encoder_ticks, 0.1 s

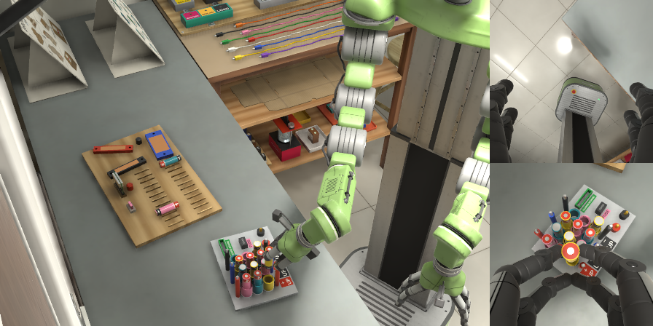R joints -25 30 46 29 31 -152 -108, 602 -94 164, 4 -53 -85, -100 -8 0, 15, tips 18 -16 147, 18 15 147, -18 6 144, -18 -6 144. L joints 11 -16 92 40 111 158 -152, 491 275 160, 0 0 -100, 31 -95 0, 126, tips 18 74 147, 18 -74 147, -18 -74 147, -18 74 147. Torso joints 800. Base. Camera 1392 463 1415, -55 -46 -70, -63 78 -1
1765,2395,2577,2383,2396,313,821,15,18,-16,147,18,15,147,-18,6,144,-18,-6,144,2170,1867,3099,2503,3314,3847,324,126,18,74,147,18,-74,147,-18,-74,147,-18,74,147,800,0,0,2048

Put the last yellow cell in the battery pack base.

1767,2387,2569,2395,2390,326,813,0,18,-5,142,18,-1,141,-18,0,141,-18,1,140,2170,1867,3100,2503,3314,3847,324,126,18,74,147,18,-74,147,-18,-74,147,-18,74,147,800,0,0,2048
